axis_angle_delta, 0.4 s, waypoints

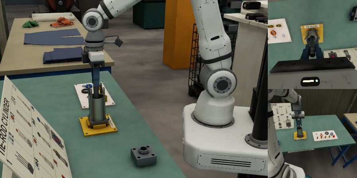R 501 74 183, 0 1 -100, -43 90 1, 20. Base. Camera 229 1040 573, 12 -91 -39, -99 -14 1

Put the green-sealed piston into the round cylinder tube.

position: 0.0 -0.1 -1.7; rotation: 0.71 -0.48 -0.51 0.5; gripper: 0.9
base: 0.0 0.0 0.0
